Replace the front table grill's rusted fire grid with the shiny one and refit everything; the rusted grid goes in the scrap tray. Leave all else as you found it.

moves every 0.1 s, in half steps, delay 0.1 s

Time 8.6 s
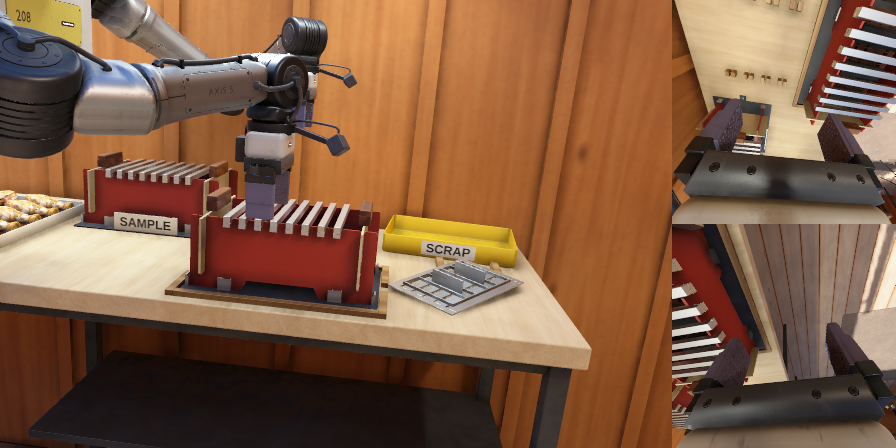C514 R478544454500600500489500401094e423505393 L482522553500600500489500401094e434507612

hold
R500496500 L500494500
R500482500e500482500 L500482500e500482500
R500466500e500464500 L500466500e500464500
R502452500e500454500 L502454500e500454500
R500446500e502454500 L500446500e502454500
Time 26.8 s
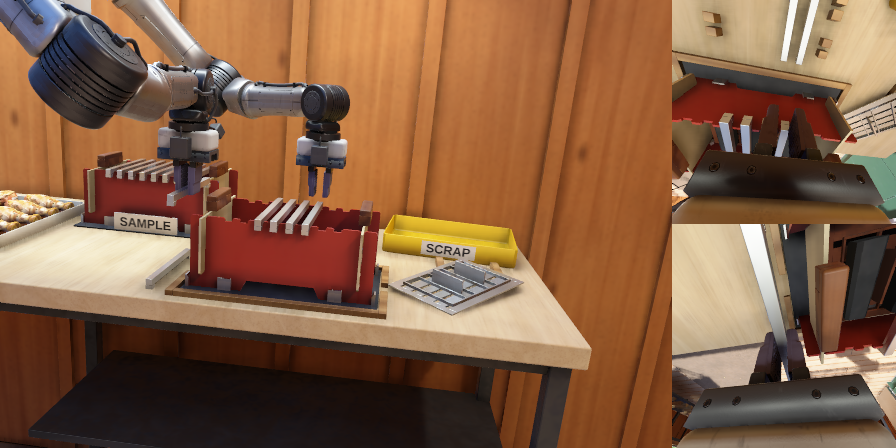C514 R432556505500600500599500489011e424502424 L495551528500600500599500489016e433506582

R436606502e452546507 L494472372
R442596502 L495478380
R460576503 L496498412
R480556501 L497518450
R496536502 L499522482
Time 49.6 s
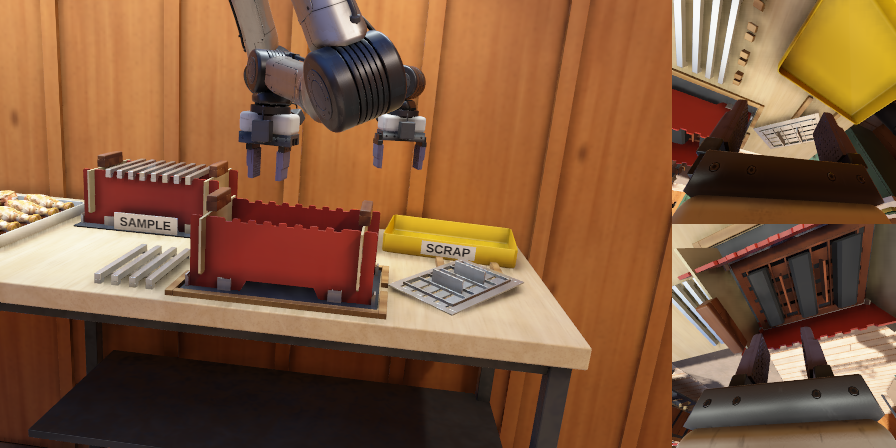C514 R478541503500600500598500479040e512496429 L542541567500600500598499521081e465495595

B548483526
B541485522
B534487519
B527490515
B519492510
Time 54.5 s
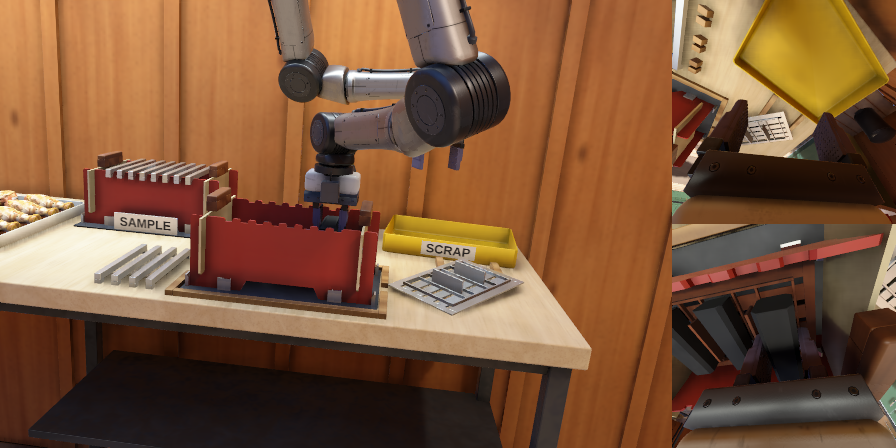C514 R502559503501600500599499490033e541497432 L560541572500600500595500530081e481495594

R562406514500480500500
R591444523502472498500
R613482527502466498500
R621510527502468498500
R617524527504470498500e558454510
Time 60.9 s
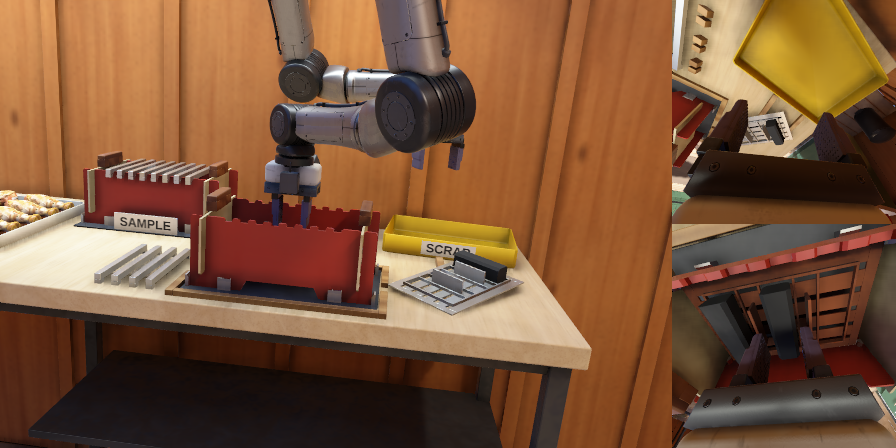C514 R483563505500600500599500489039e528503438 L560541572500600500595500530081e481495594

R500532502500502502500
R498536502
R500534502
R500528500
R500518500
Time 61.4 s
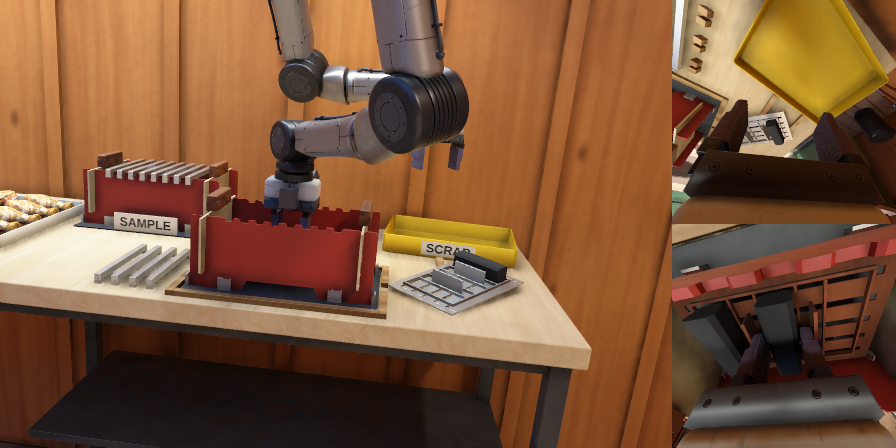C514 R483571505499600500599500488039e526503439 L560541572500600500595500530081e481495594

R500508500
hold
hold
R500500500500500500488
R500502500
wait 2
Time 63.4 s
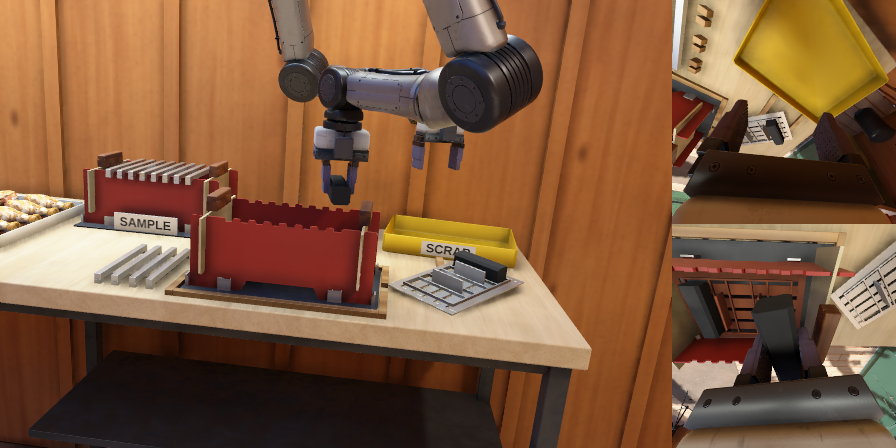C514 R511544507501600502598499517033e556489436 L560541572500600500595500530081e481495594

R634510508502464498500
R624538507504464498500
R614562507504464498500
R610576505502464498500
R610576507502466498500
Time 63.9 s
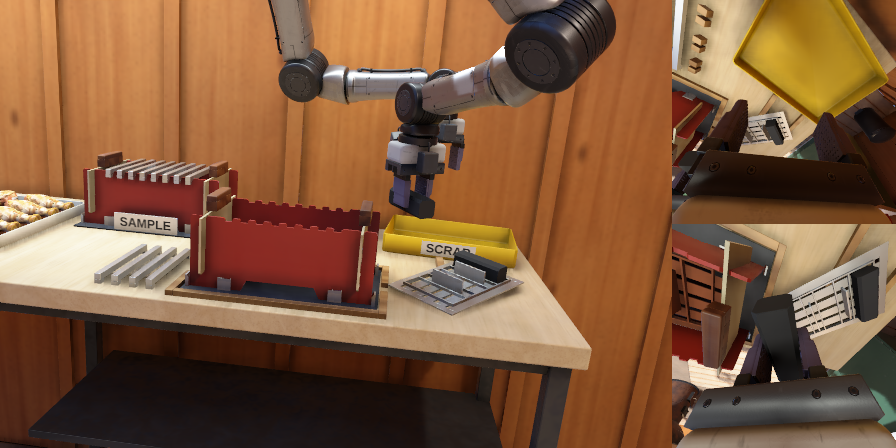C514 R544554509501600505587497549033e568477435 L560541572500600500595500530081e481495593

R600570507504470498500
R584562504504474498500e507492528
R550552501502484498500
R522542501500494500500
R502530498
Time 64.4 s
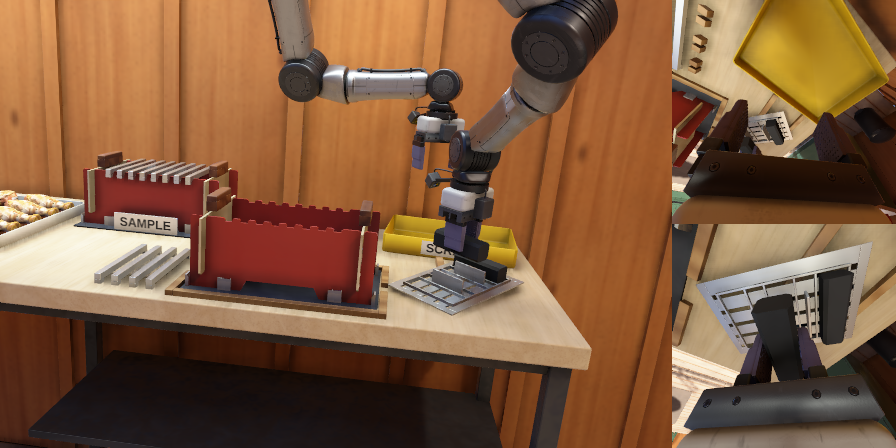C514 R565571510501600507574495567033e569477441 L560541572500600501595500530081e481495593

R498516500
hold
hold
hold
hold
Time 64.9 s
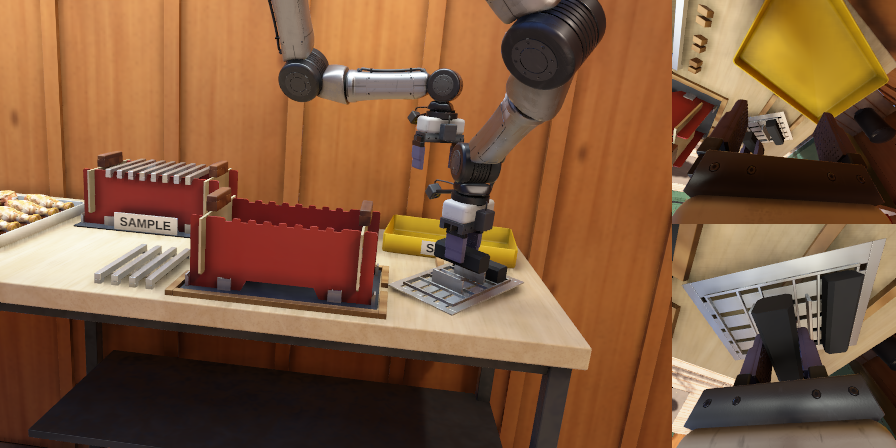C514 R565574510500600507574495567033e568478442 L560541572500600500595500530081e481495593

R500516500500500498500
R500532502
R498538504
R500534504
R502526500
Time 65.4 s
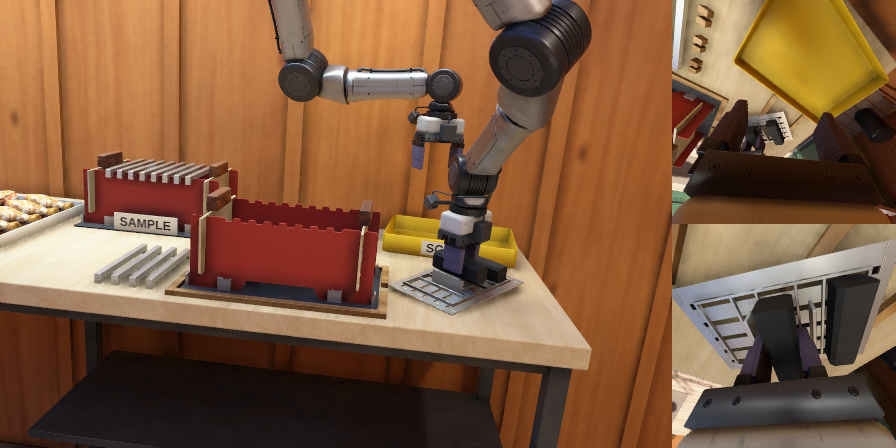C514 R565581510501600507574495567033e564482445 L560541572500600501595500530081e481495593

R500518502500500500510
R500510500500498500507
R500504500
hold
hold
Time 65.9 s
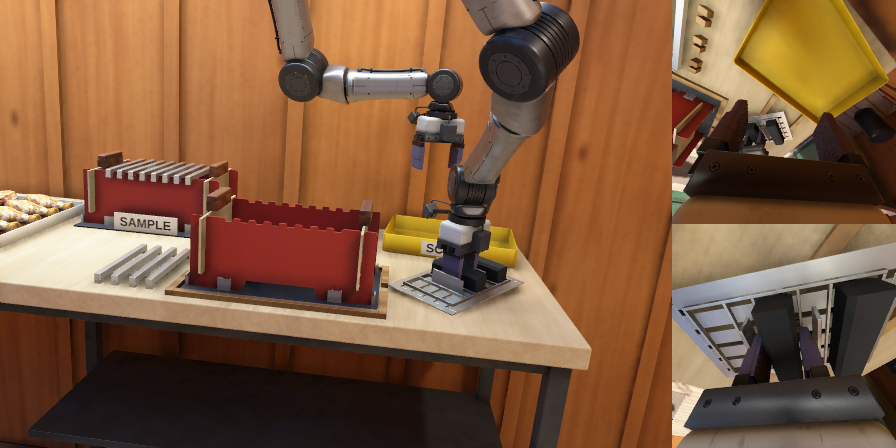C514 R565584510501600507573495568043e562483447 L560541572500600500595500530081e481495593

hold
hold
hold
R500476500
R496448500500502500500
R484418500500504500500
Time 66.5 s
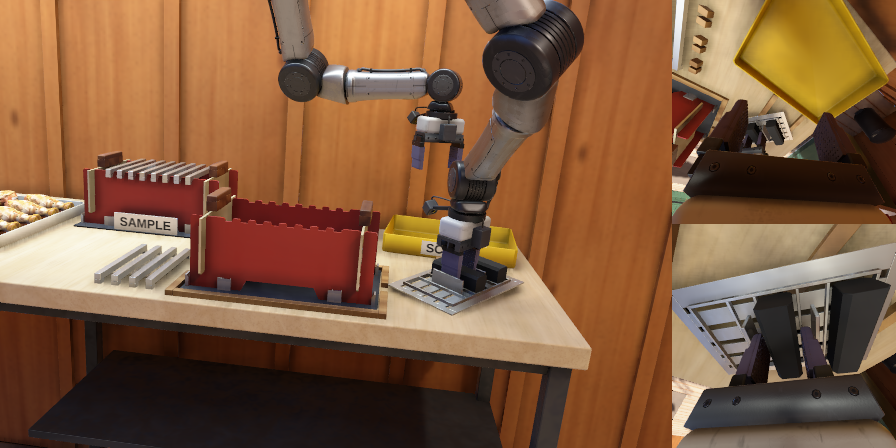C514 R565579510501600507574494567040e565481444 L560541572500600500595500530081e481495593

R462400499500506500500e539464461
R432402498498516500500
R412412496498524502500
R400418497498526502500
R400420497498526502500
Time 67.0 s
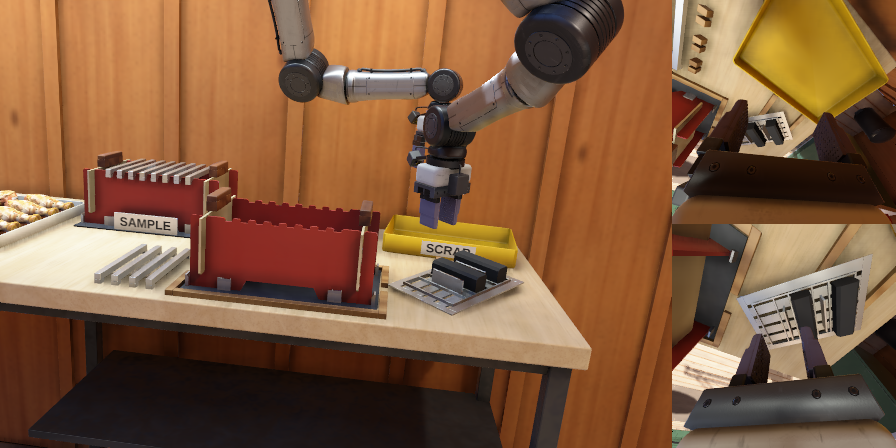C514 R547554510502600506583495555040e569476435 L560541572500600500595500530081e481495594

R394430497498526502500
R388446495498526502500e472530513
R378470497496528502500
R374492496496530502500
R370506494498528502500
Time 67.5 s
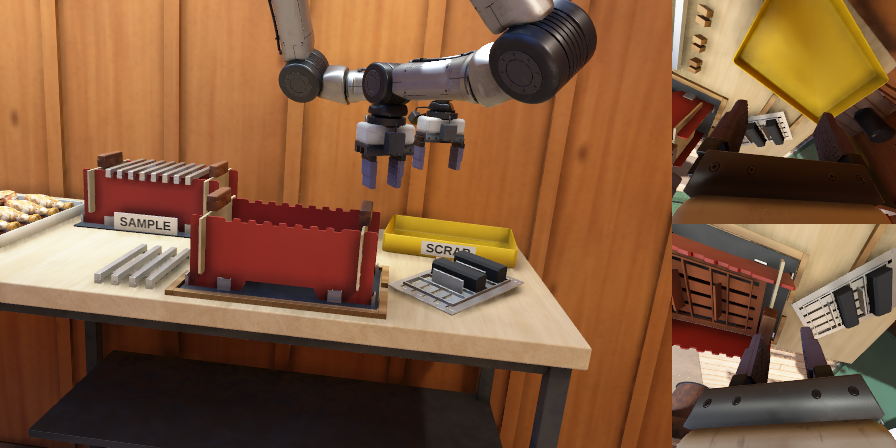C514 R517542509502600503595497532040e559486439 L560541572500600500595500530081e481495594

R370514494498526502500
R376528496498530502500
R378538497498534502500e402550515
R378544495498532502500
R384546495498530502500
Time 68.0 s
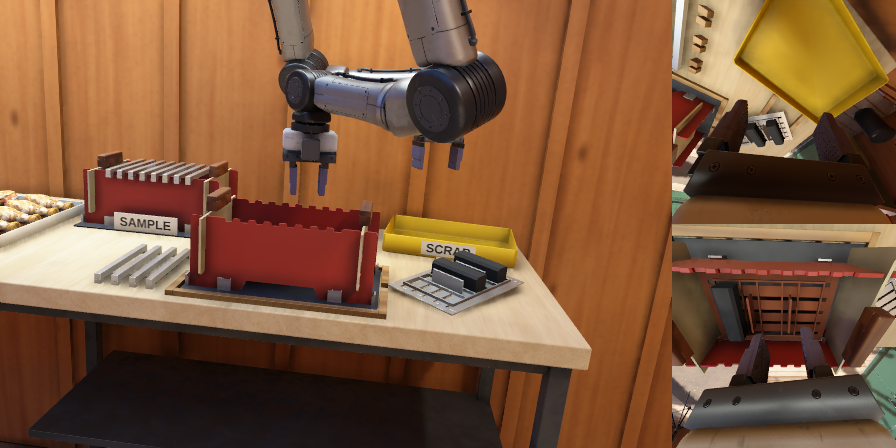C514 R483550508501600501600499504040e533501443 L560541572500600500595500530081e481495594

R398544495498526502500
R418538496498520500500
R452536499500512500500
R480534499e486502506
R500524498e502500504
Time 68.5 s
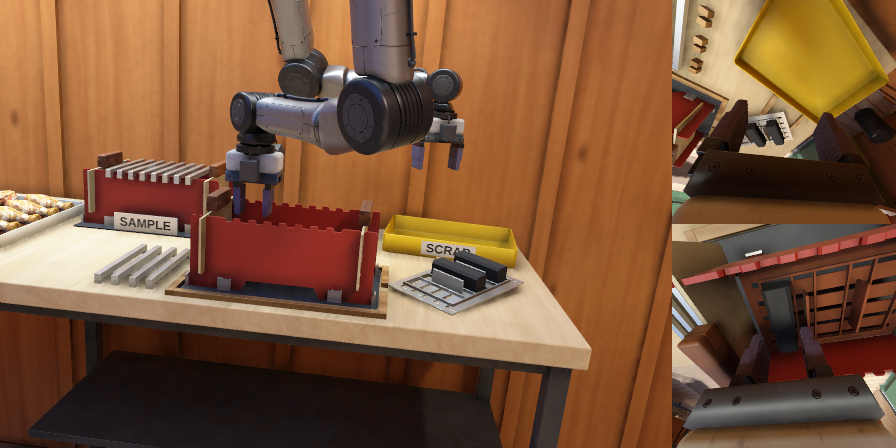C514 R465561507501600500599499489040e516505444 L560541572500600500595500530081e481495594

R504514500
hold
hold
hold
R500516500
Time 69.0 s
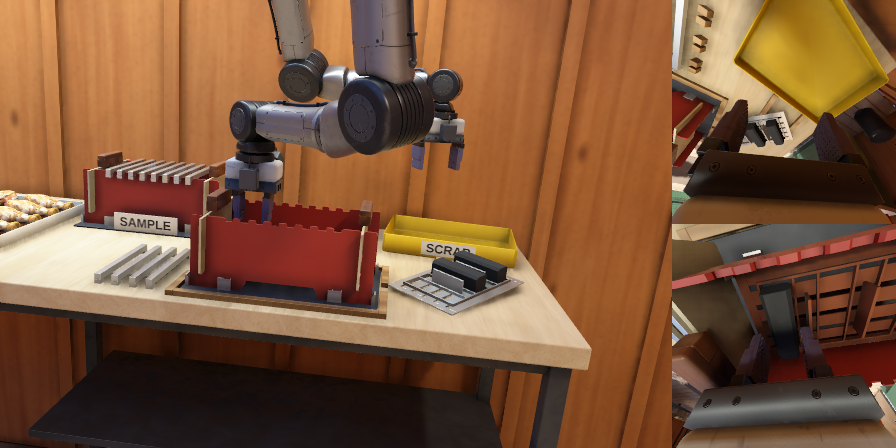C514 R465563507500600500599500489040e517505444 L560541572500600500595500530081e481495594

R498532502500500502500
R498536502
R500532500
R500526500
R500520500
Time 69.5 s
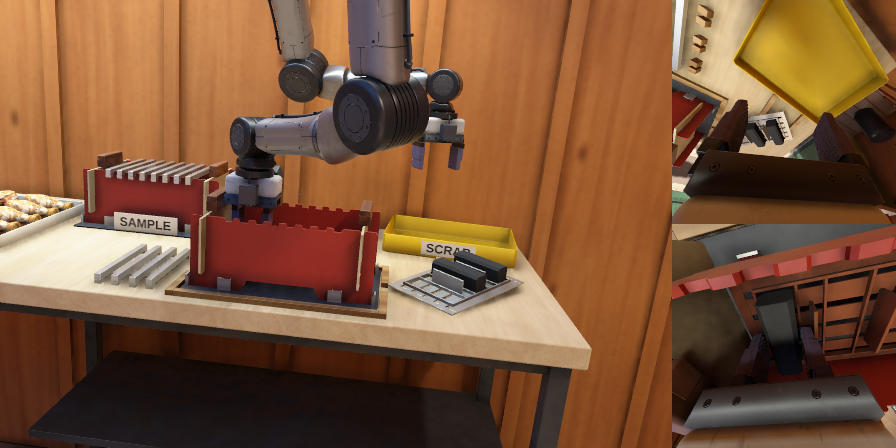C514 R465571507500600500599500489040e514506445 L560541572500600500595500530081e481495594

hold
R500502500
R500500500
R500500500500500500488
R500502500
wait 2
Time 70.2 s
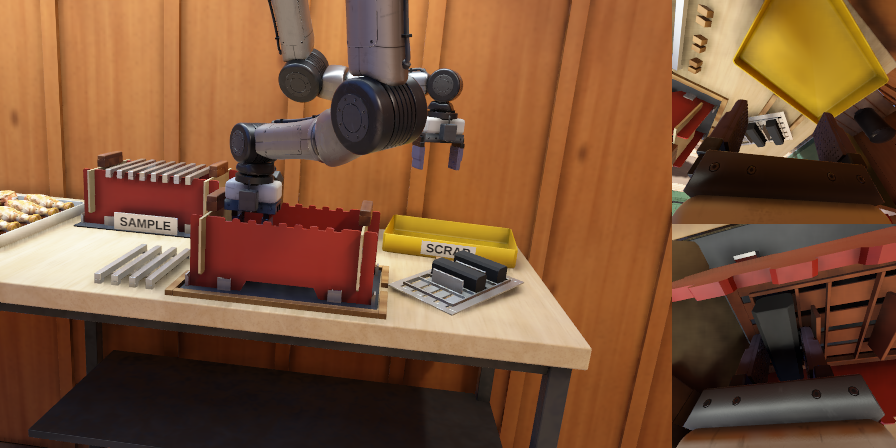C514 R465573507500600500599500489034e514506445 L560541572500600500595500530081e481495594

hold
hold
R500500500500500500494
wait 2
R500474500
R504446500500498500500e518496499
R532428497500490500500e546492495
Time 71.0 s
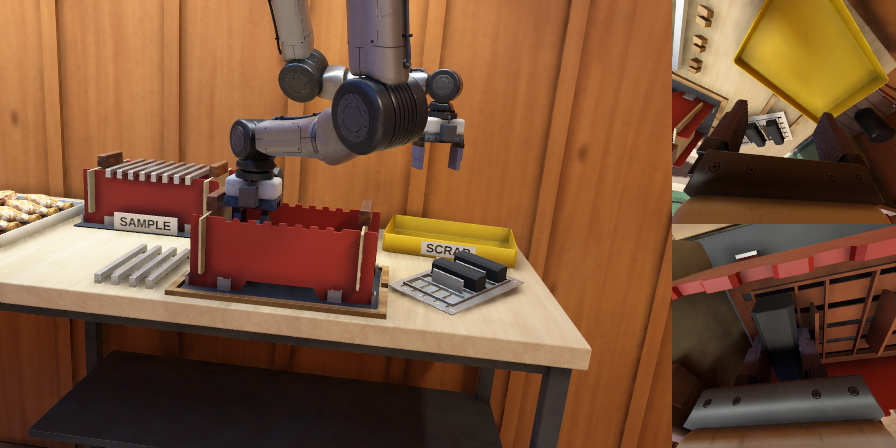C514 R465567507499600500599501489033e516505444 L560541572500600500595500530081e481495594

R566424494500482498500e572484488
R596430489502474498500e593476483
R610440489502470498500e607464481
R618446487502464498500e613454481
R620448487502462498500e611446479
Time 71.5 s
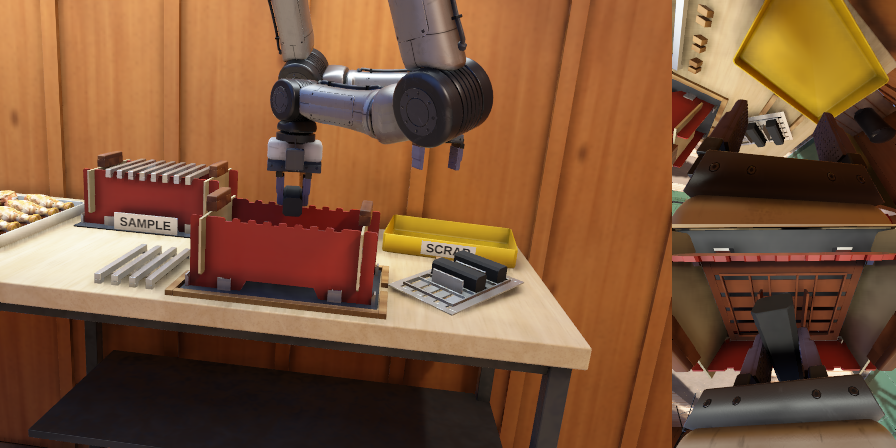C514 R490549505501600502599499514033e540498440 L560541572500600500595500530081e481495594

R620458487502464498500e605440473
R622470487502470498500e595436469 L496500496
R626484488502470498500 L480502483500504500500
R626500486502466498500 L459504463500506500500
R622524487502466498500 L432508440500510500500
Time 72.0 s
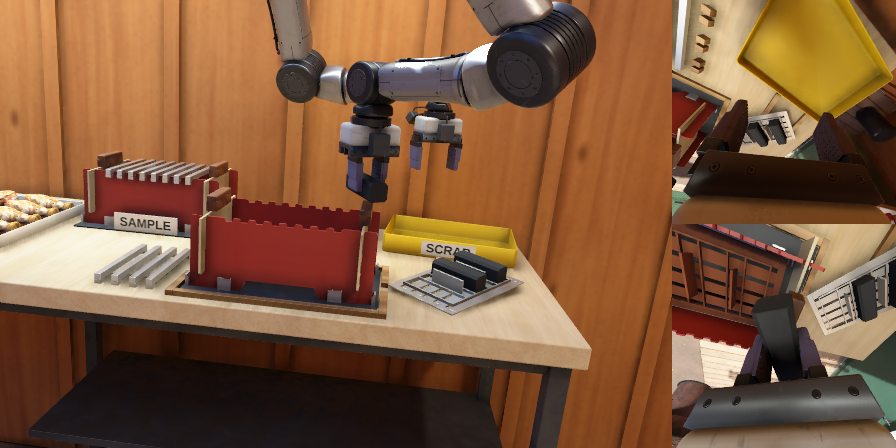C514 R523543501501600505590497544033e565480431 L556541568500600500596499528081e477496593

R612550487502470498500 L412510423500514500500
R594578489502474500500 L400512415500516502500e432510486
R578594490502476500500 L400510411500516502500e436508484
R566596494502480498500 L400510413500516500500e439508478
R554586496502484498500 L400510411498516500500e439508474
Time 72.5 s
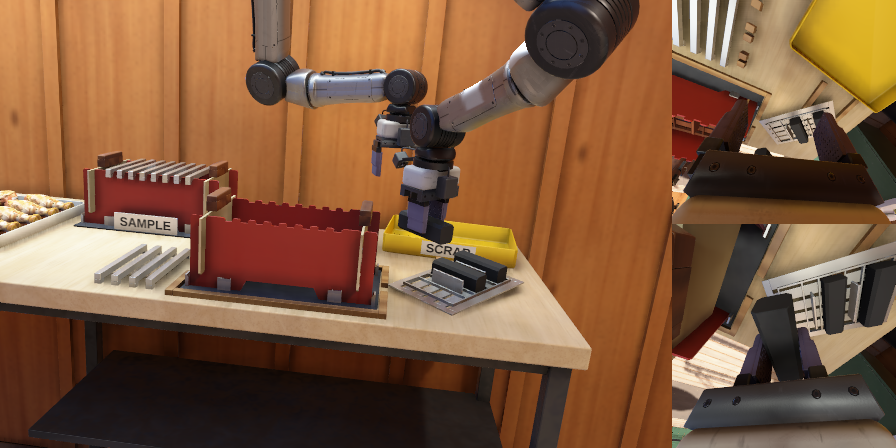C514 R548563498500600506576496564033e570475429 L530544546501600501599499514081e460499588

R530564497 L400510411498516500500e441506472
R510544498 L402510413500516500500e445504468
R500528498 L400514411500516502500e447504466
R498514500 L402520413500518502500e451502465
R500504500 L406532415500516500500e451502463
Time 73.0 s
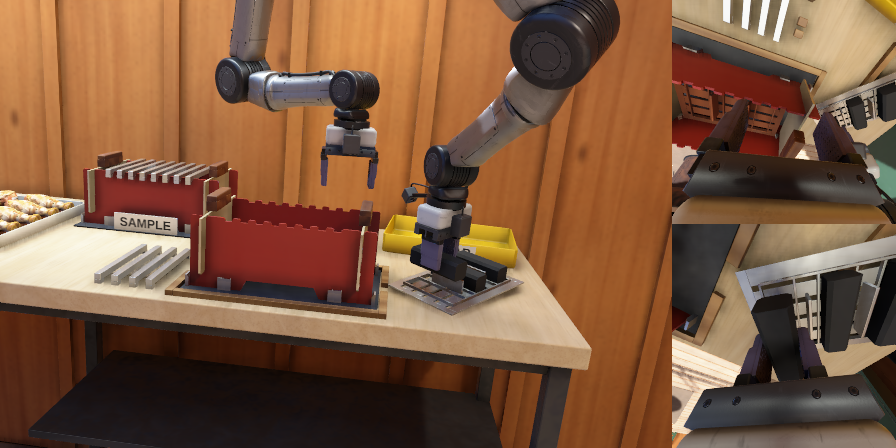C514 R552575498501600507574495567033e567478432 L503548523500600501600500499081e445500580

L408542419498512500500e453502459
L416548426498512500500e461500461
L430550438500512500500e473500465
R502498502500498500500 L459546463
L484540486
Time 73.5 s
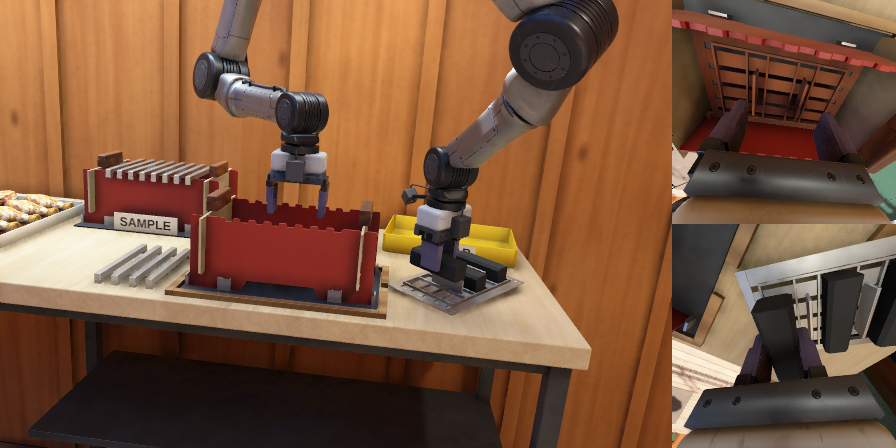C514 R552575497500600507574495567033e567478432 L484560505500600501599500489081e436500570

L498526498
R500500500 L500514500
hold
L500502500
hold
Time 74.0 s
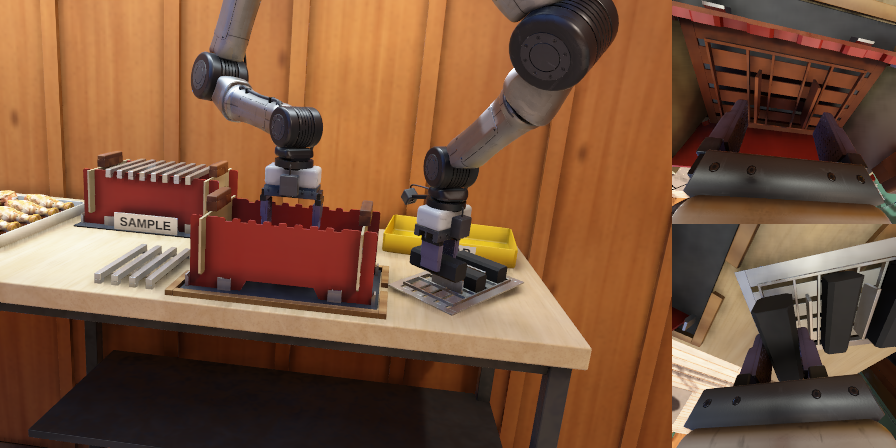C514 R552575498500600507573495568033e567478432 L483564505500600500599500489081e436500570

L500500500
R500502500 L500502502
R500516500 L500514502
R500530500502502500500 L500526502
R500536502 L500532500498500502500
R502534504 L500530500
R502526504 L502524502500500500500e510504500
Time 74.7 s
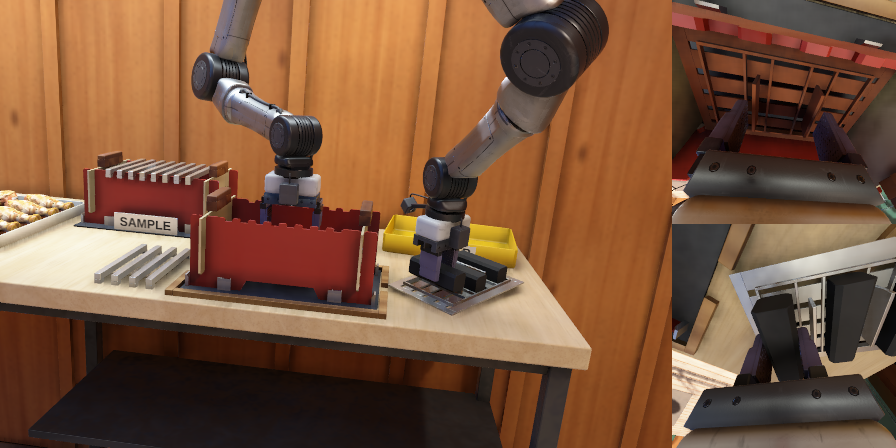C514 R552581498500600508574495567033e564482435 L483569505500600499599500489081e437501569

R500518500 L502516500
R500508500
R500502500 L500502500
hold
R500500500500500500510 L500500500500500500483
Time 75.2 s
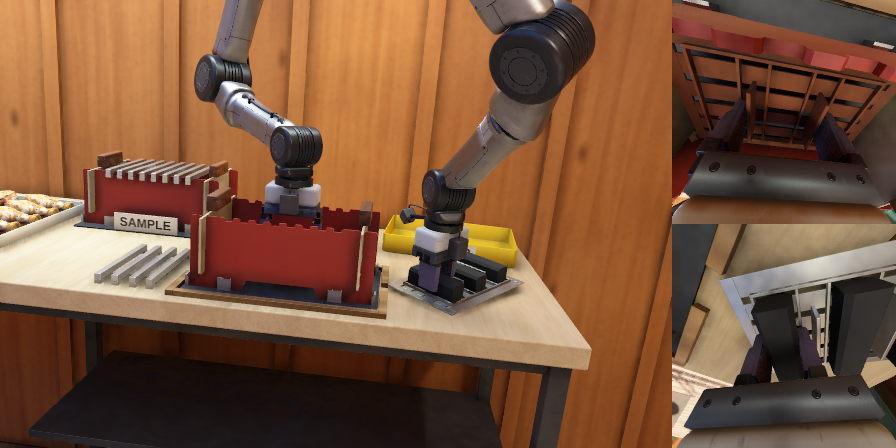C514 R552585498501600508574494567033e563483436 L484572505500600500599500489081e438501569

R500500500500500500507
R500502500 L500502500
hold
L500500500
hold
hold
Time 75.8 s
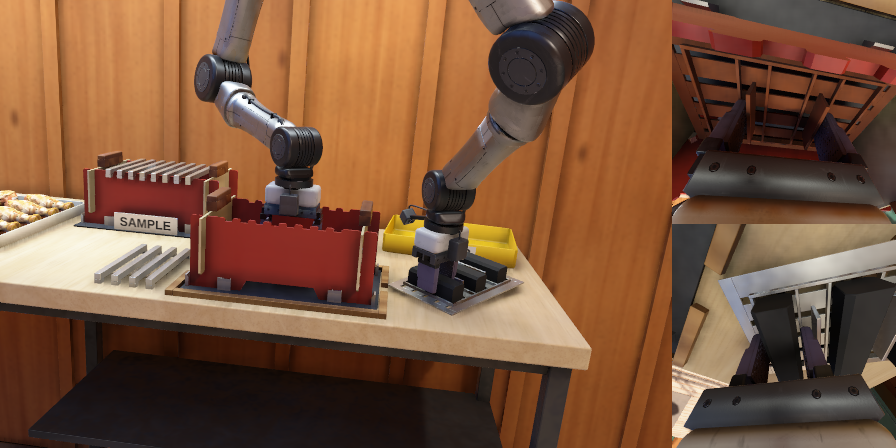C514 R552585498501600508574494567040e562483436 L483573505500600500599500489076e438501569

hold
hold
hold
R500472500e516484494 L500474500
R504440502500500500540 L500444500
R518414513500500500540 L502404498e486492512
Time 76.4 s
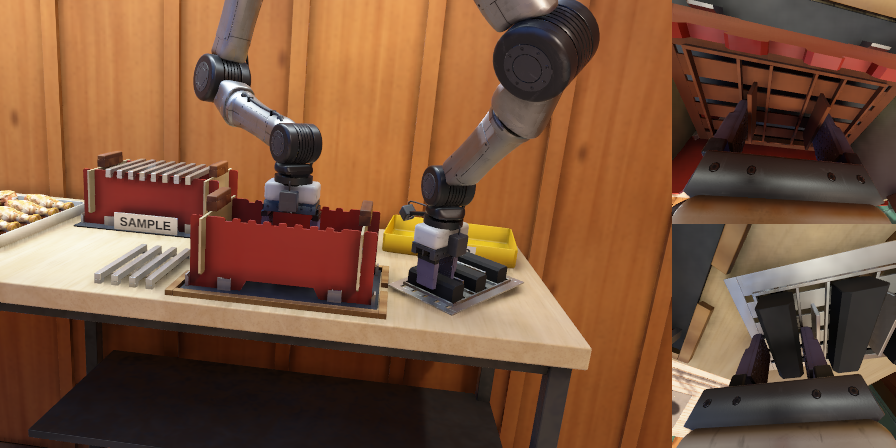C514 R552579498501600508574494567040e566480434 L483567505500600500599500489076e437501570

R529412525498500500540 L502374498e488494512
R553450550500500500540 L504362500e490494506
R568502562500500500500 L512372510e498498502
R551534545 L539416543e517500522
R523538523 L570464578500502500500e539500547
